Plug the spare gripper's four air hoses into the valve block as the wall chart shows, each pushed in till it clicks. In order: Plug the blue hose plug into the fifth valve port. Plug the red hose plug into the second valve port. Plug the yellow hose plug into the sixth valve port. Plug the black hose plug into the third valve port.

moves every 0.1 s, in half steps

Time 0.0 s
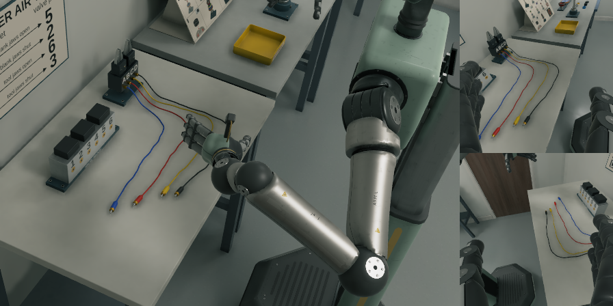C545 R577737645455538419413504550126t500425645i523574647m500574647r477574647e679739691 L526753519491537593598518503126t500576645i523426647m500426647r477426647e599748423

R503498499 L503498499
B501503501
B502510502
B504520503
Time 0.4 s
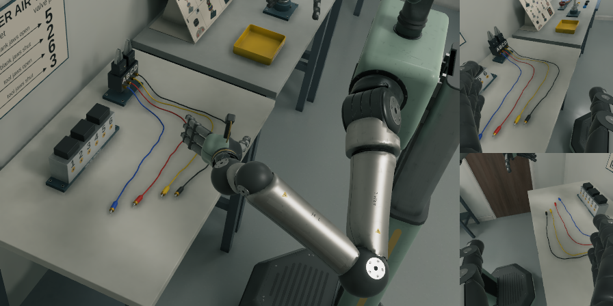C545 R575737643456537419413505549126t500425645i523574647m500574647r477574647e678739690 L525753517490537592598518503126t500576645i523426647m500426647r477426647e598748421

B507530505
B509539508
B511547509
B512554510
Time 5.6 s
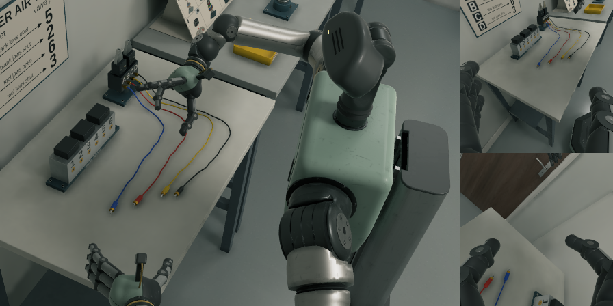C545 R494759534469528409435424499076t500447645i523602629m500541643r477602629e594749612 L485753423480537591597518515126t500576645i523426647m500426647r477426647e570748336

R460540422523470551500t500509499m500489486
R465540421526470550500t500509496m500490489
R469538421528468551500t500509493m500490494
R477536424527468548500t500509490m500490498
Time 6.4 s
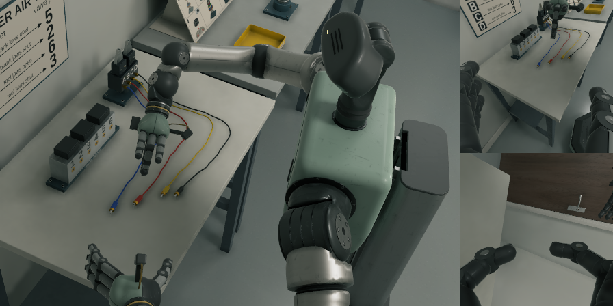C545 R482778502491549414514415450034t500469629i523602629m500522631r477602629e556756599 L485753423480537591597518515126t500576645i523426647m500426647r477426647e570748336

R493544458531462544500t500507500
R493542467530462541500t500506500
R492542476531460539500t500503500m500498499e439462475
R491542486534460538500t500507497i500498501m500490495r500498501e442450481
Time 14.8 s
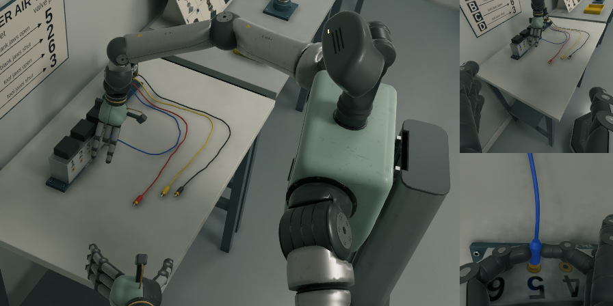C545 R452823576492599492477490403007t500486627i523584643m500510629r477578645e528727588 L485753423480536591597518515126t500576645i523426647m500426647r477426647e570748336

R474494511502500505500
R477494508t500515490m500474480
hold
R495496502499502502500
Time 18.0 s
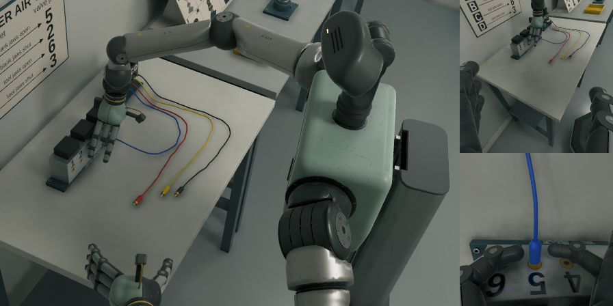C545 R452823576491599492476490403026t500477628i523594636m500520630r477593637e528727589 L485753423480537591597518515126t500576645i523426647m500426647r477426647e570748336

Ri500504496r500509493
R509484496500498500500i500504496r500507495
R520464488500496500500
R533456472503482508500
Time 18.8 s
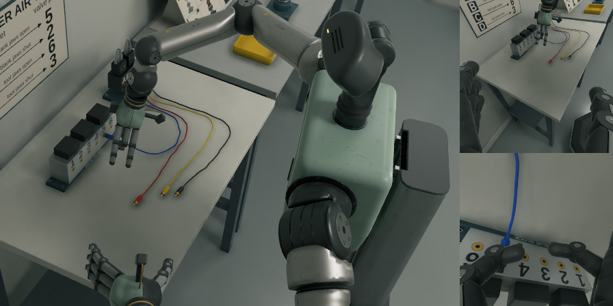C545 R462812563473596495516500401025t500478629i523595636m500521631r477601630e542723603 L485753423480536591597518515126t500576645i523426647m500426647r477426647e570748336

R542494425519430515500
R540500424520426506500
R540504424517424498500
R537510429515428488500
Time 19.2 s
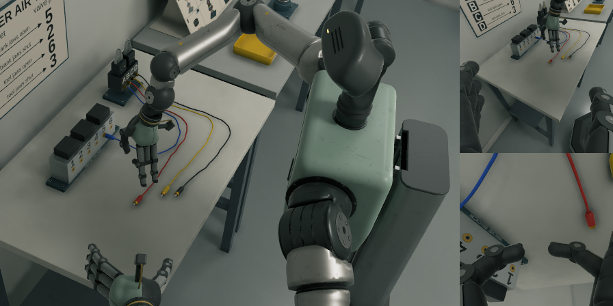C545 R470812546470595492565514425025t500478629i523595636m500521631r477601630e542723602 L485753423480537591597518515126t500576645i523426647m500426647r477426647e570748336

R533516434515430476500
R526522442511434467500
R523526449506438463500e422494421
R516532461504450466500e431492421
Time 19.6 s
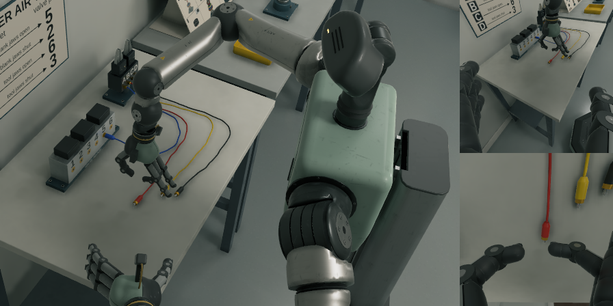C545 R477817533497600491595500469025t500478629i523595636m500521631r477601630e527721589 L485753423480537591597518515126t500576645i523426647m500426647r477426647e570747336

R511534474502464479500e451498438
R511528488502476488500e475508462
R505510498500490496500
R504502502
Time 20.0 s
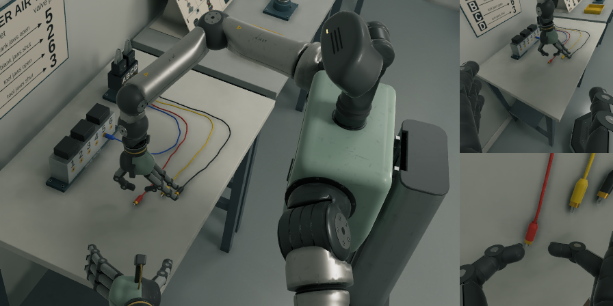C545 R478823529510599494599489487025t500478629i523595636m500521631r477601630e520722580 L485753423480537591597517515126t500576645i523426647m500426647r477426647e570748336

hold
hold
hold
R502518501500504500500
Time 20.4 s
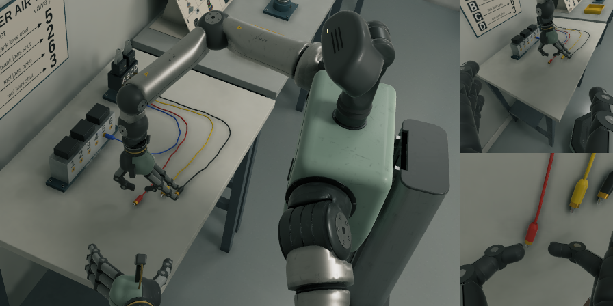C545 R478823529510599493599489487025t500478629i523595636m500521631r477601630e520722580 L485753423480537591597518515126t500576645i523426647m500426647r477426647e570748336

R503536504500508500500
R503544504500508500500
R501542503
R504534502
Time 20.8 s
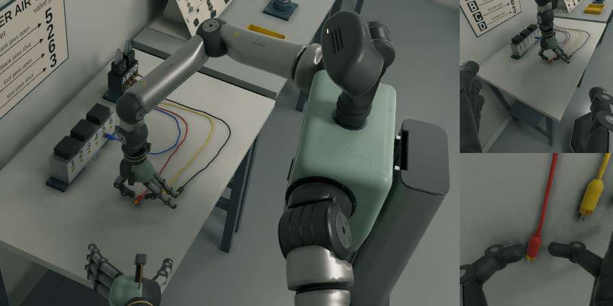C545 R478832529510599493598489482025t500478629i523595636m500521631r477601630e520727578 L485753423480537591597518515126t500576645i523426647m500426647r477426647e570748336

R502520501
R504510500
R506508501t500500502i500508493m500498500
Rt500503502m500495500
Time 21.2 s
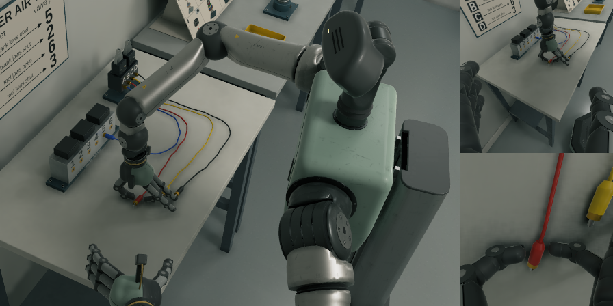C545 R478834529509599493598490482023t500479627i523596635m500520631r477601630e520729578 L485753423480536591597518515126t500576645i523426647m500426647r477426647e570748336

Ri500507494m500495500
Rm500495500
Rm500494500
Rt500501502
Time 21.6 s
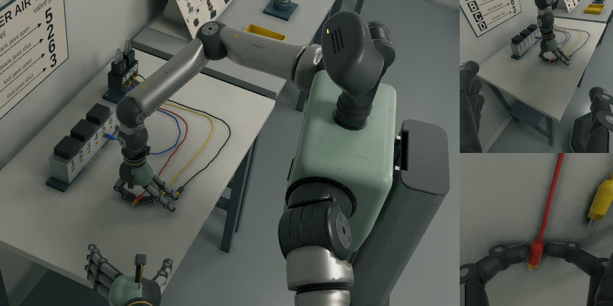C545 R478834529509599493598490482014t500483627i523600631m500515631r477601630e520729578 L485753423480537591597518515126t500576645i523426647m500426647r477426647e570748336

Rt500501502m500495500
Rt500500501m500495497r500501499
Rt500507497i500499500m500484490r500498501
Rt500514492i500496503m500476481r500495504
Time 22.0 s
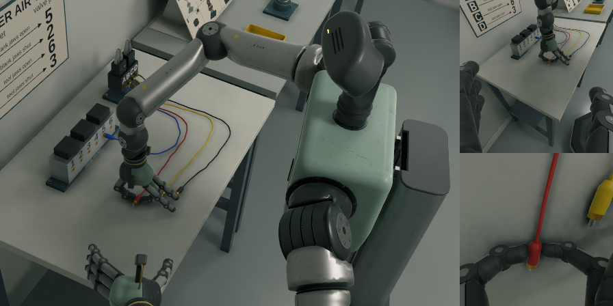C545 R478834529509599493598490482010t500483627i523600632m500511630r477600631e520729578 L485753423480536591597518515126t500576645i523426647m500426647r477426647e570748336

R506506501t500516491i500494505m500474480r500493505
Rt500517491i500494504m500474481r500494504
Rt500516492i500496503m500475482r500496503
hold
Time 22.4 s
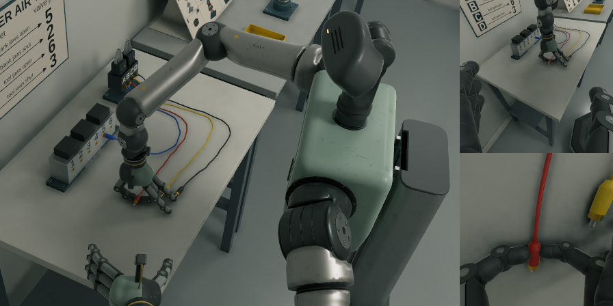C545 R478834529509599493598490482007t500485626i523592638m500509629r477589640e520729578 L485753423480537591597518515126t500576645i523426647m500426647r477426647e570748336

Ri500494504
R505500503i500497502r500499500
R505478503
R500452504499504502500
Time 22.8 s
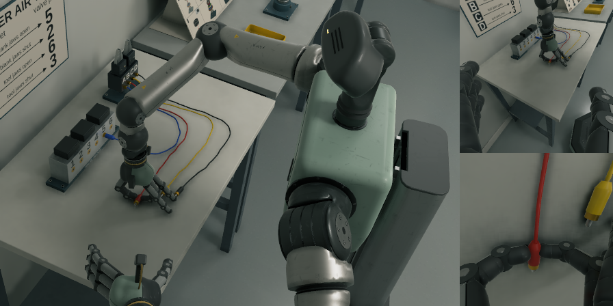C545 R478833529510599493598489482007t500485626i523590640m500510629r477587642e520728578 L485753423480537591597517515126t500576645i523426647m500426647r477426647e570748336

R492434507497524514500t500516491i500497502m500474481
R486430513496546525500
R479444518494560533500
R475462518489566533500
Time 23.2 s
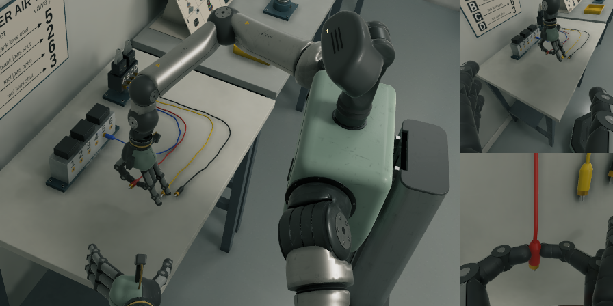C545 R474819532490599490588504454006t500486627i523587641m500510630r477583643e528723590 L485753423480536591597518515126t500576645i523426647m500426647r477426647e570748336

R469476520485572524500e537506537
R462484521483576516500e523508521
R458492523481576506500e511516508
R457498525480574496500e497516494
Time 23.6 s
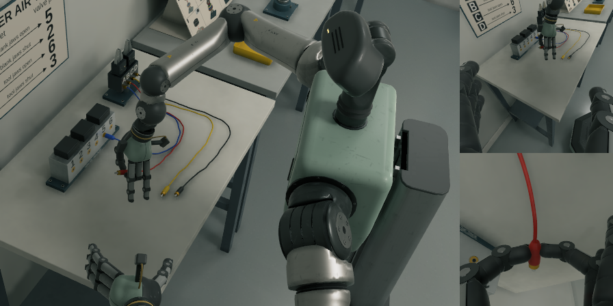C545 R465815536472595490549505413006t500486627i523587641m500510630r477583643e534726595 L485753423480537591597518515126t500576645i523426647m500426647r477426647e570748336

R455504526482574484500e474510473
R450508526484570474500
R446516526490564468500
R448524527493558467500e430488414
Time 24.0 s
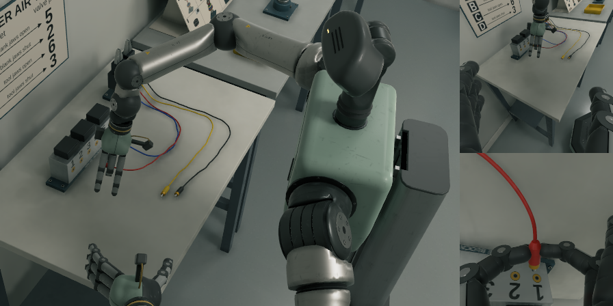C545 R454818542485598491497490401006t500486627i523587641m500510630r477583643e525728586 L485753423480537591597518515126t500576645i523426647m500426647r477426647e570748336

R452524522496540478500e443480420
R457520522499520493500e459494440
R478514516
hold
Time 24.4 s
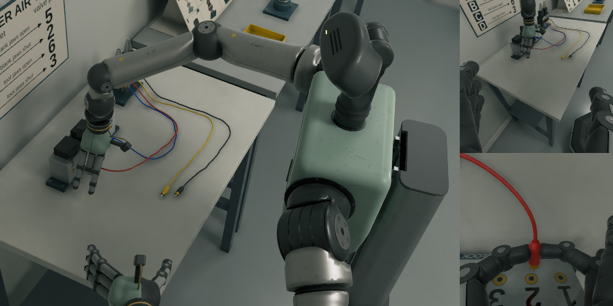C545 R445823546493599491476489403006t500486627i523587641m500510630r477583643e517726573 L485754422480537591597517515126t500576645i523426647m500426647r477426647e570748336

R503500504
hold
R500498500
R496498503501502498500
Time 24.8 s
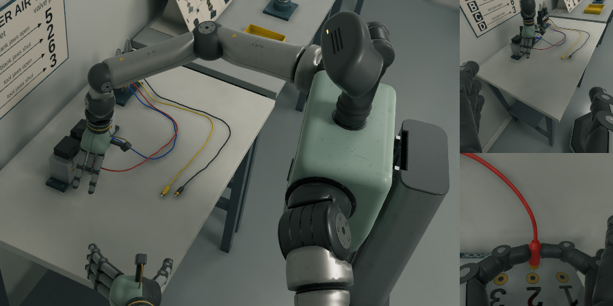C545 R445823546493599491477489403006t500486627i523587641m500510630r477583643e517726573 L485753423480537591597518515126t500576645i523426647m500426647r477426647e570748336

R489500508
R485500510
R485500508
R484498509502500501500
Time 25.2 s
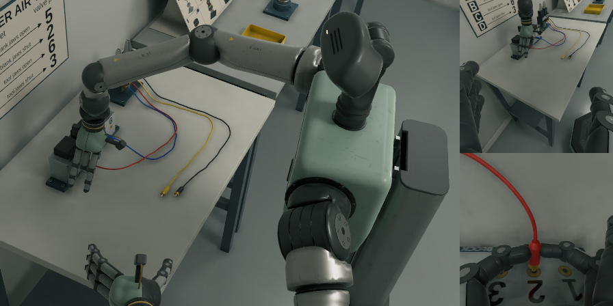C545 R442823547494599491476490404006t500486627i523587641m500510630r477583643e514726569 L485753423480537591597518515126t500576645i523426647m500426647r477426647e570748336

R482496509
R477494510501502503500
R472496510502500505500
R474496511i500501499m500473479
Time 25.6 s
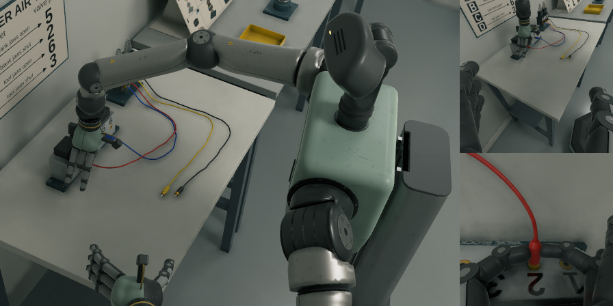C545 R440823548493599492476491403007t500486627i523587641m500510630r477583643e513727564 L486753422480536591597518515126t500576645i523426647m500426647r477426647e570748336

hold
R492496507499502502500
R501498503498502499500i500498501
R506498501i500496502
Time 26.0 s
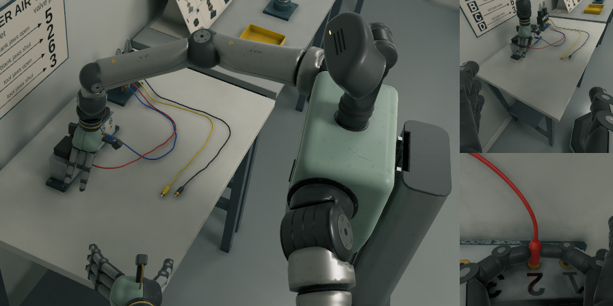C545 R440823548493599492475491404006t500486627i523587641m500510630r477583643e513727566 L485753423480536591597518515126t500576645i523426647m500426647r477426647e570748336

R509498500
R507498499i500496502
R507498499
Ri500496502
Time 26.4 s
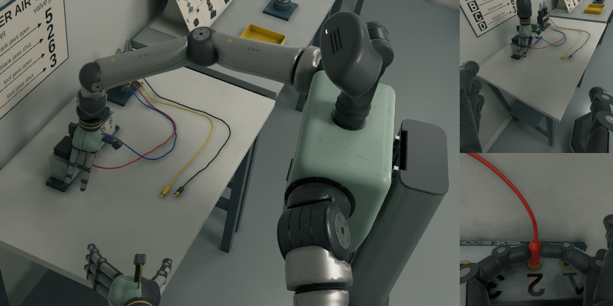C545 R440823548493599492475491404006t500486627i523583643m500510630r477583643e514726567 L485753423480537591597517515126t500576645i523426647m500426647r477426647e570748336

hold
hold
Rt500509495i500499500m500483490r500502499
Rt500501500i500501499m500498500r500501500
Rt500499500i500502499m500499500
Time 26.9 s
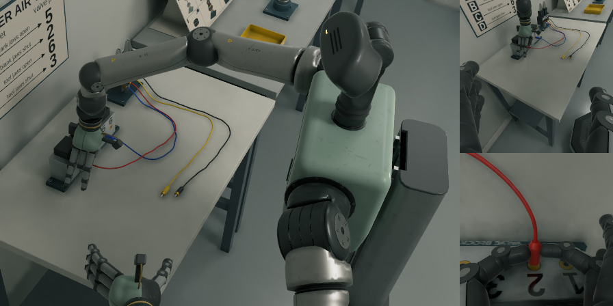C545 R440823548493599492475490404007t500485627i523580644m500510631r477584643e514726567 L485753423480537591597518515126t500576645i523426647m500426647r477426647e570748336

Rm500500499
Rt500499499m500500499
Rm500500499r500499501
Rt500496500i500504498m500505499r500503498
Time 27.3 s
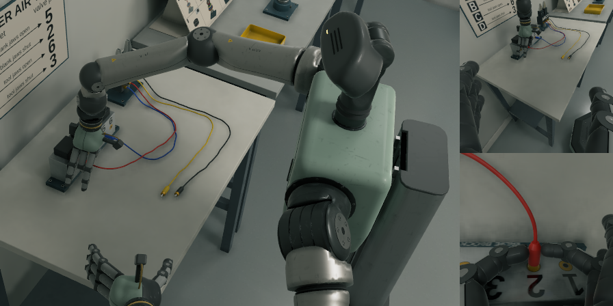C545 R440823548493599492475490404011t500483627i523582643m500512631r477584643e514726567 L485753423480537591597518515126t500576645i523426647m500426647r477426647e570748336

Rt500492502i500512493m500510499r500510493
Rt500491502i500513492m500510499r500514490
Rt500495501i500513491m500505500r500513491
Rt500500501i500510492
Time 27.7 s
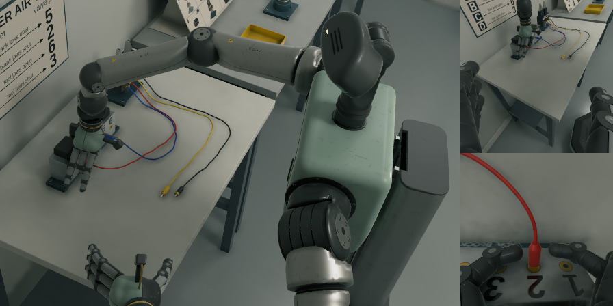C545 R440823548493599492475490404027t500476628i523595635m500521630r477594636e514726567 L485753423480537591597518515126t500576645i523426647m500426647r477426647e570748336

Ri500508493m500499501
R507488499500498500500r500504496
R518466496500496500500r500504496
R532456494500488504500t500501500i500502499
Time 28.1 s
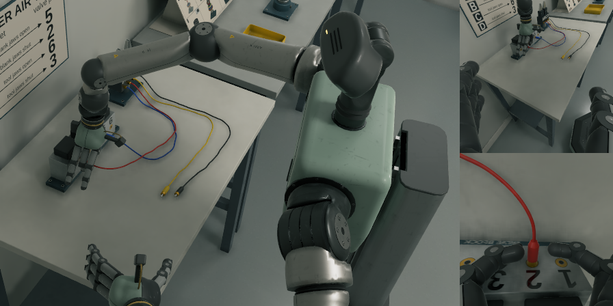C545 R442819547493599492478491403025t500478629i523602630m500520631r477597634e515724570 L485753423480536591597517515126t500576645i523426647m500426647r477426647e570748336

R548462494501472514500
R560470493503458524500
R568474491506448528500
R579480487511438531500
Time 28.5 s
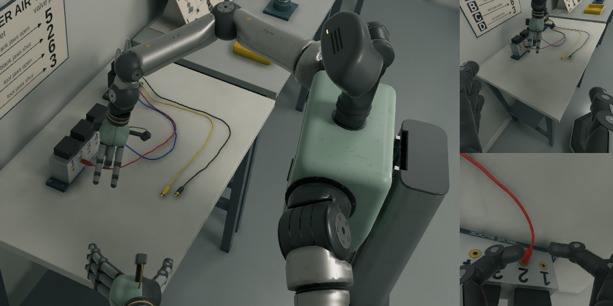C545 R455813545478597492513494401024t500478629i523603629m500520631r477596635e527720589 L485753423480536591597518515126t500576645i523426647m500426647r477426647e570748336

R586488487514430525500
R590494488516426513500
R587500489520424501500
R585506488521424495500
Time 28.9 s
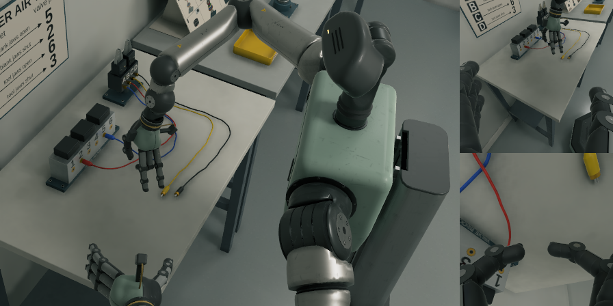C545 R474812543474596491565510424024t500478629i523603629m500520631r477596635e539718600 L485753423480537591597518515126t500576645i523426647m500426647r477426647e570748336

R578510489517426484500
R574516492514428473500
R565522493510432464500
R556528496505436460500e450494458
